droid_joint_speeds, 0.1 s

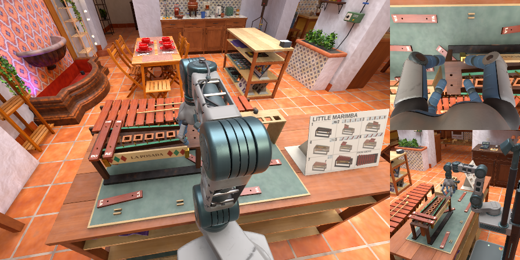R joints -25 21 -13 108 -6 85 -35, 475 95 271, 0 1 -100, 71 70 1, 68, tips 0 -43 157, 43 0 157, 0 44 157, -43 0 157. Torso joints 586. Base. Head -8 43. Camera 22 152 724, 73 -10 -68, -14 -99 0

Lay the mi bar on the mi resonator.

[0.51, -0.05, -0.13, 0.12, 0.51, 0.01, -0.90, 0.57, 0.000, 0.000, 0.000, 0.000, 0.000, 0.000, 0.000, 0.000, 0.000, 0.000, 0.000, 0.000, 0.000, 0.000, 0.000, 0.00, 0.00, 0.00]
